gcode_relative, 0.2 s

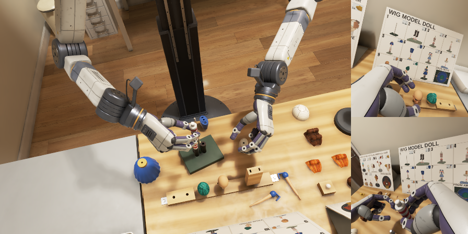R 487 -45 237, -15 81 -56, 99 17 -3, 13, tips 15 32 124, 24 60 126, 6 60 125, -10 43 56, -22 41 51. L 505 82 154, 22 -79 -57, -97 -26 -1, 32, tips 15 -24 125, 24 -70 125, 7 -70 125, -10 -41 66, -22 -39 59. Base. Camera 855 -56 861, -57 -3 -82, 16 97 -15

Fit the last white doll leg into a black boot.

T1 G91 G1 X-27.8 Y20.0 Z16.1 A0.0 B0.3 C2.4 S0.0
T1 M100 (ring) 0.5 0.5 1.4
T2 G91 G1 X0.0 Y0.0 Z0.0 A0.0 B0.0 C0.0 S32.2
